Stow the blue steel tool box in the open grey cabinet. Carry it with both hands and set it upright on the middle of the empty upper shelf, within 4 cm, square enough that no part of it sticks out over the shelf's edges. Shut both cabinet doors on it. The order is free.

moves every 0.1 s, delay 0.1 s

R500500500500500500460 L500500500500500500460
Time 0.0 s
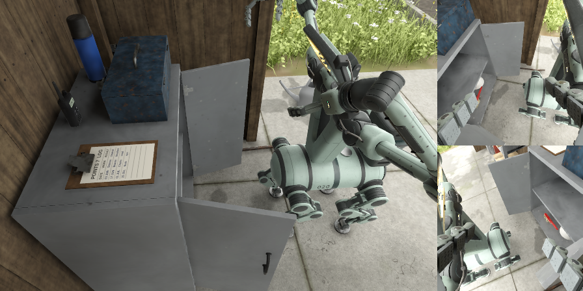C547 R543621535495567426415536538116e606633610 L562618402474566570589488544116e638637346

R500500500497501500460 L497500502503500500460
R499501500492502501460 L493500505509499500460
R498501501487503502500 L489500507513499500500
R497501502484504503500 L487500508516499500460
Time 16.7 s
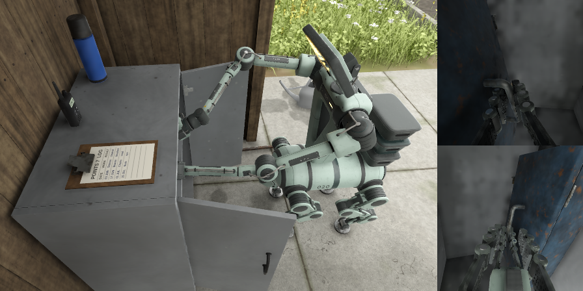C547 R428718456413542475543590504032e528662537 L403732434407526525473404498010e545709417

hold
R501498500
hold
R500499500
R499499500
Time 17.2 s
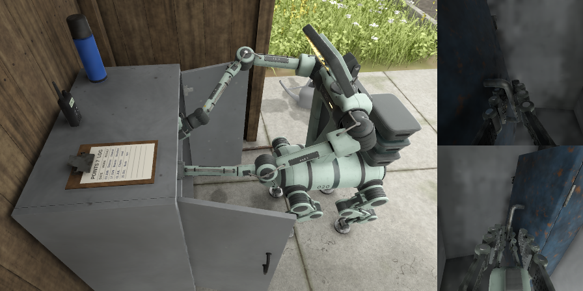C547 R428718456413543475543590504032e528662537 L403732434407526525473404498010e545709417

hold
hold
L499495500500499501513
hold
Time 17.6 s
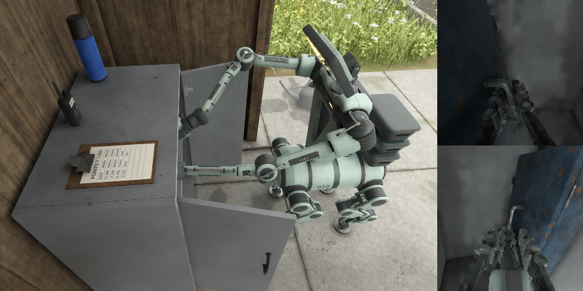C547 R428719456413543475543590504032e528663537 L403732434407526525473404497010e545709417

hold
L499495500500500500500
hold
hold
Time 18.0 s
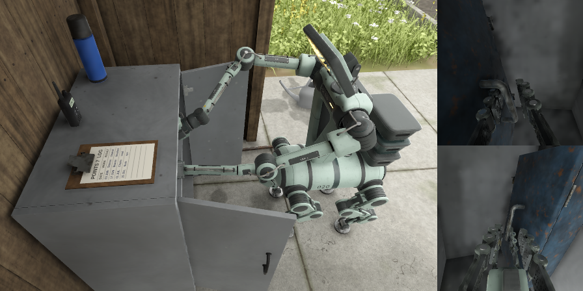C547 R428718456413543475543590504032e528663537 L403730434406525525474404498025e545708417

L501502500500500500507
L509499498
L521499496
L531494493
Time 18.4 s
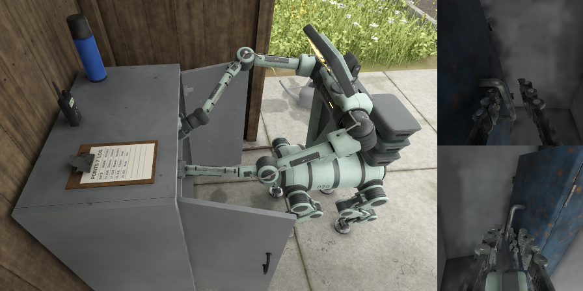C547 R428718456413543475543590504032e528663537 L405729433406525525474403498032e546710416

L537489491
L536483492
L530481495
L519487497
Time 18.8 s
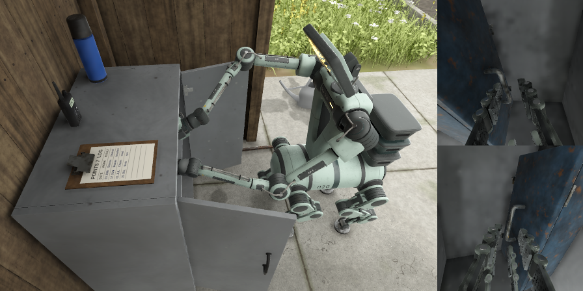C547 R428718456413542475543590504032e528663537 L420722430406525524474403498032e558726407

L508497499
L501503500500500499500
hold
hold
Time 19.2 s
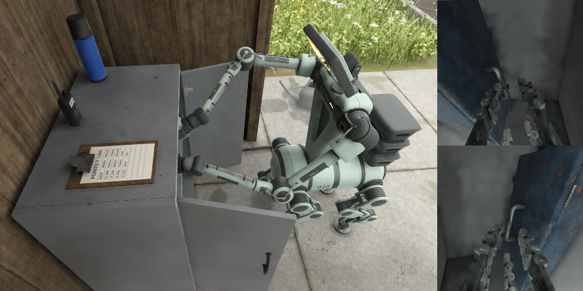C547 R428718456413543475543590504032e528663537 L423719429406525524473404498032e561729405

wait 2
L500501500
L499502500
L498503500
L498502500
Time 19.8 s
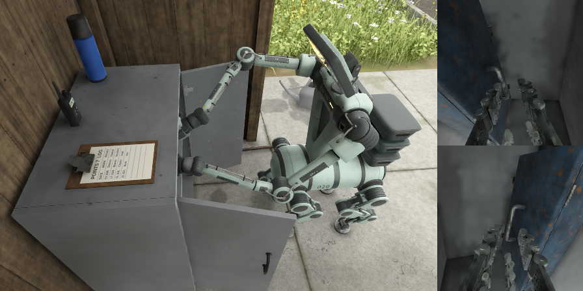C547 R428718456413543475543590504032e528663537 L423720429406525524473404498032e561729405

hold
hold
R513495507503499496468 L514494495498500498468
R526489515507498492500 L529487490495501496500
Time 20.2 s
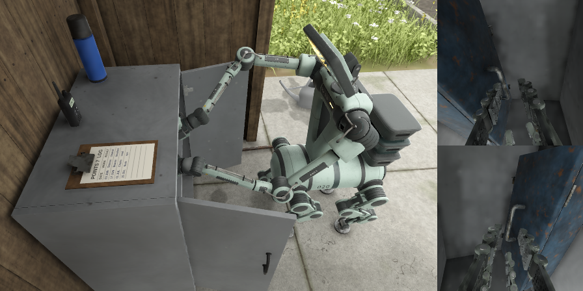C547 R430718457414545475545589506032e528660538 L425720429407527524472404499032e562730404

R534482521509498490500e510459521 L539480486492501494500e515508480
R537483523510498488500e514456521 L542480484491501493500e515504477
R538481527510498488500e516459523 L544478481492501493500e514500473
R538479529511497488500 L545477480492502493500e513496471
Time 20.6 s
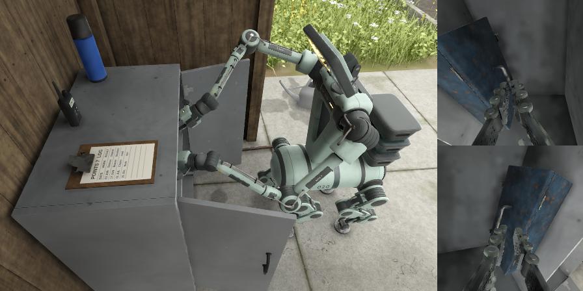C547 R446710467423561480558579519001e534643549 L443711421410538521463408511000e569732394

R536478530511496488500 L545476480491502493500e511493471
R534476531510495489500 L544476478491501493500
R532475533510495490500 L543476477492501493500
R529474534509495490500 L542476476492502493500
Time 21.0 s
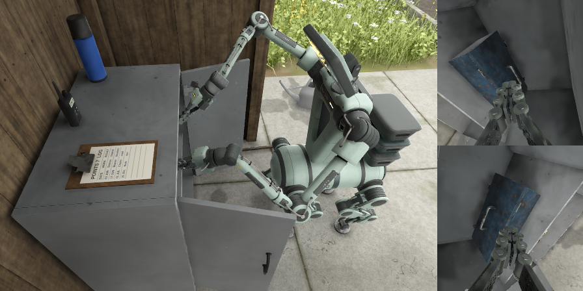C547 R460701479434573484566567533000e541633558 L460702413414548517456413522000e573730384

R525472536508494491500 L542475474493501493500
R522471538508493492500 L541474473493501494500e507482475
R518471539508492493500 L539474471493501494500
R514471540507491494500e522496528 L537474469493501494500
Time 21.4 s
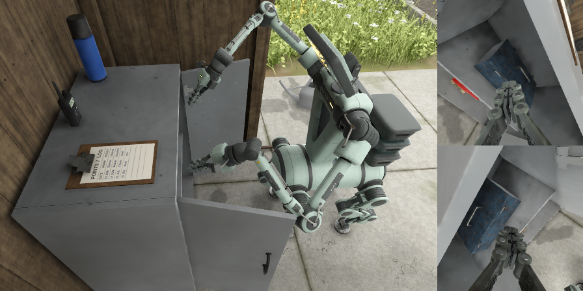C547 R470689495445582488570554547000e550627571 L478691401419557513449420532000e577723372

R510471542505490496500e522499528 L536473467493501495500
R507471542504490497500e521503527 L534474465494501495500
R504472543504490497500 L532475464495501495500e521467467
R501474545504489498500 L530475461495501495500e533458460
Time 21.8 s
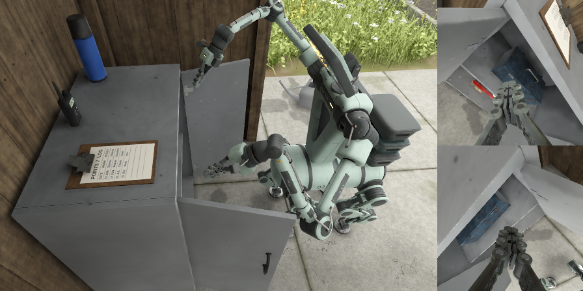C547 R475675516452587486563545563000e562628587 L495678385424564508443428540000e584709357

R499476546503487499500 L528475458495501495500e537458464
R498481547503487499500 L525478457496501496500e534465473
R498488549504487498500 L521482453497501496500
R502495549505486498500 L519487451498502495500e526476486
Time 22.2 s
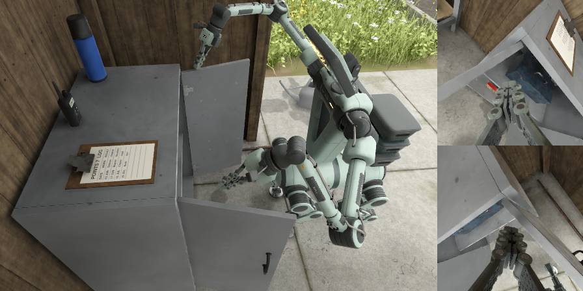C547 R475666537457588480550541576000e568634596 L507668365428569505440435546000e598694344

R509509545508487497500 L516497451498503493500e529475487
R517521539510489495500 L515508452497503491500
R522529529511492494500 L514524462496504489500
R525532520511495494500 L514535476495505487500e517493496
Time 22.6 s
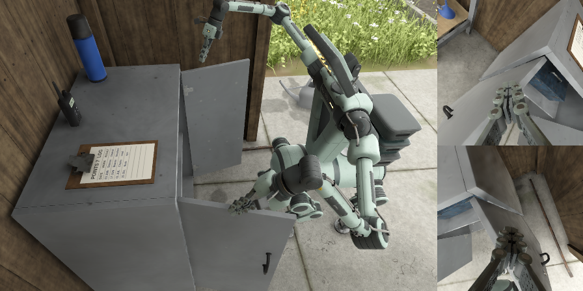C547 R480672553465592484539530587000e572638601 L513670346437577506435443551000e607687340

R525529512510498495500 L513535488494504487500e521487495
R521523508509499496500 L512530496495503490500e518489496
R512513504 L507517500497502494500
hold
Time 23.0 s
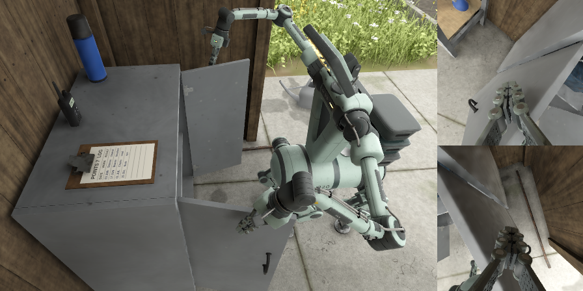C547 R490683558472596496537515592000e577643605 L518684342451587503430458558000e615683338

R500500500
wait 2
L500500500
R499501500
R499502500
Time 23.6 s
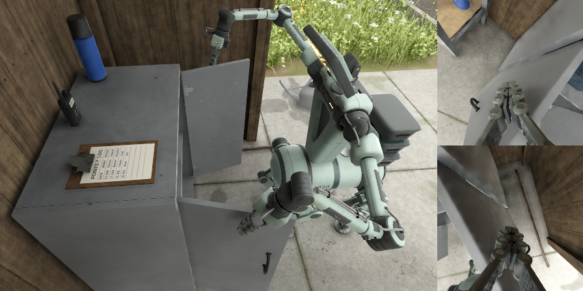C547 R490684558472596496537515592000e577643606 L518684342451587503430459559000e615683338

hold
hold
hold
R504500492501498501500e501495499 L502500509499501500500
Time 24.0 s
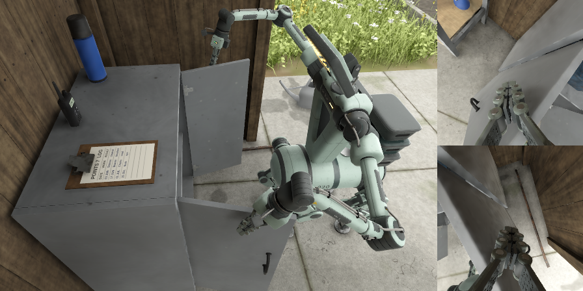C547 R490684558472596496537515592000e577643606 L518684342451587503430459559000e615683338

R508500484501497502500 L504500519497502500500
R511500480501496502500 L506500524496502500500
R512500477502495503500 L506500527496502500500
R514500473502493504500 L506500531495503499500
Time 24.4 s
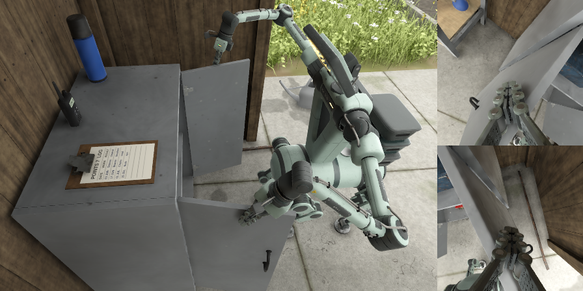C547 R494684550469595497531513594000e577642605 L520684352451587500432462563000e617682338

R514500471502491505500 L506500533494504499500
R513500469503489506500e499494497 L503500538493505500500e485503502
R512500465503489506500e497490494 L501500541492506500500e479502503
R509500462502489506500e493489491 L497500544493506500500e473499504
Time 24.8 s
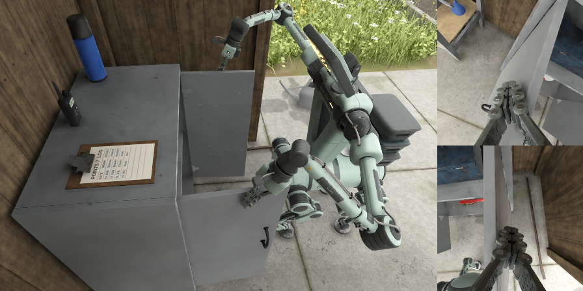C547 R499684537462592496517511598000e577641605 L522684366452587494436469570000e613683339

R506501461502490506500e490489489 L492500545494505500500e469495506
R503500461501490506500e487488486 L488500544495505501500e466492508
R499500461501491506500e485487483 L484500542496505501500e466489509
R495500460501492505500e482487480 L480500541497504501500e466485511
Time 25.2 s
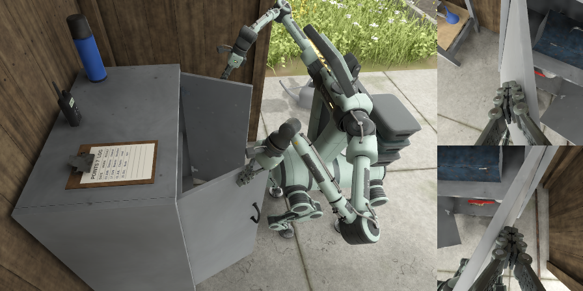C547 R501684518453588492499509600000e571633597 L517684388450586488442477578000e595680343

R491500459500493505500e480487477 L477500540497504502500e466485513
R486500459499493504500e479488474 L473501537498504502500e466489516
R482499459499494504500 L470501535500504502500e468489517
R477500461499495503500 L467500532501504503500e471492517
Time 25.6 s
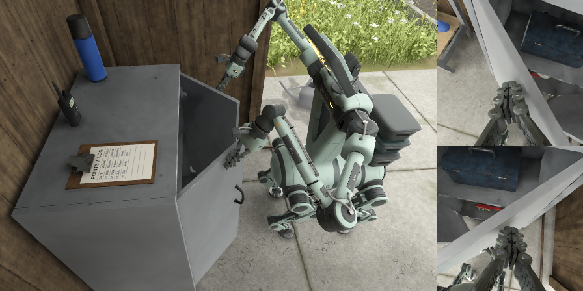C547 R495684500449585488489508599000e561627585 L505684405448584488447479582000e579674350

R474500463498496503500 L465500528502503504500
R471500466498497503500 L464501524503502503500
R469499470498497503500 L464500520503502503500
R469499475497498502500 L465500515503502503500
